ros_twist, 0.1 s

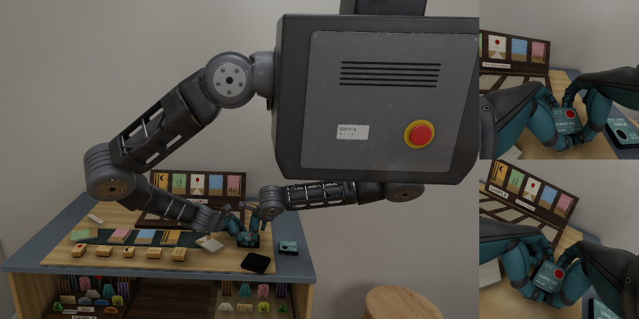R 380 188 32, 1 18 -98, 100 -2 1, 60, tips 15 10 125, 23 84 125, 6 86 126, -10 41 64. L 380 217 31, 7 -68 -73, -100 -9 -1, 43, tips 15 -7 124, 15 -87 125, 6 -44 74, -10 -40 66. Base. Camera -620 209 652, 95 3 -33, 4 -100 2

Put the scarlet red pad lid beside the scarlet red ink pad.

right_twist: {linear: {x: 0.000, y: 0.000, z: 0.000}, angular: {x: 0.00, y: 0.00, z: 0.00}}
right_gripper: {position: 0.045}
right_thumb: {thumb_x: 0.008, thumb_y: 0.019, thumb_z: -0.021}
right_index: {index_x: -0.001, index_y: -0.024, index_z: -0.011}
right_middle: {middle_x: -0.002, middle_y: -0.028, middle_z: -0.010}
right_ring: {ring_x: 0.000, ring_y: 0.000, ring_z: -0.013}
left_twist: {linear: {x: 0.001, y: 0.001, z: -0.018}, angular: {x: 0.00, y: 0.00, z: -0.09}}
left_gripper: {position: 0.043}
left_thumb: {thumb_x: 0.000, thumb_y: 0.000, thumb_z: 0.000}
left_index: {index_x: 0.000, index_y: 0.000, index_z: 0.000}
left_middle: {middle_x: 0.000, middle_y: 0.000, middle_z: 0.000}
left_ring: {ring_x: 0.000, ring_y: 0.000, ring_z: 0.000}
cmd_vel: {linear: {x: 0.000, y: 0.000}, angular: {z: 0.00}}
